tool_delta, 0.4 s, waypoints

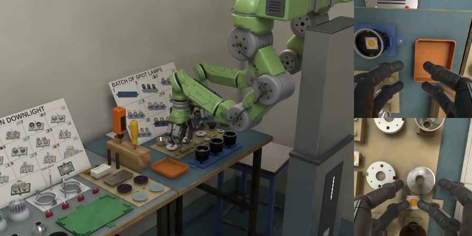R 84 962 2169, -14 97 -22, -84 0 54, 52, tips 18 -21 147, 18 47 147, -18 14 145, -18 -14 145. L 16 879 1823, 0 100 0, -66 0 -75, 29, tips 18 23 147, 18 -23 147, -18 -23 147, -18 23 147. Base. Camera 995, 0 39 92, 100 0 0

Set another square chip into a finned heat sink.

R529437458511500457501t500500500i500500500m500496498r500505498 L500500500500500500501t500500499i500500500m500500500r500500500
